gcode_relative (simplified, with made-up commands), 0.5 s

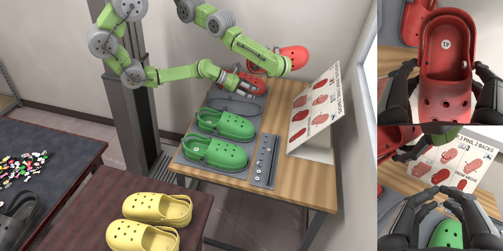R 512 25 185, 87 22 -43, 36 -89 27, 0, tips 18 -7 146, 18 6 146, -18 14 147, -18 -13 147. L 560 182 253, -14 89 -44, -26 39 88, 111, tips 18 74 145, 18 -53 152, -18 -44 148, -18 63 144. Base. Camera 615 -1040 898, -28 70 -66, 94 35 -3

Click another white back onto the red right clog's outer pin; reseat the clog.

T1 G91 G1 X-50.9 Y78.6 Z63.3 A-7.3 B-13.6 C13.6 S0.0
T2 G91 G1 X0.0 Y0.0 Z0.0 A0.0 B0.0 C0.0 S95.2
